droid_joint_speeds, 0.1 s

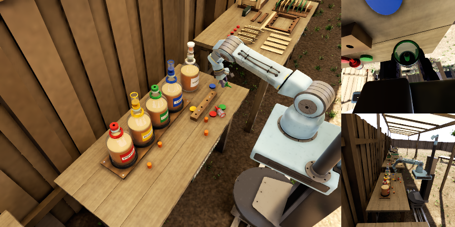R joints 11 79 -34 71 9 71 -62, 525 -286 56, -40 3 -92, -6 -100 0, 34. Torso joints 592. Base. Camera 149 845 1050, 39 -55 -74, -83 -55 -3

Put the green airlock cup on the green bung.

[-0.16, -0.52, 0.21, 0.64, 0.60, -0.89, 0.02, 0.71, -0.001, 0.000, 0.000, 0.00]
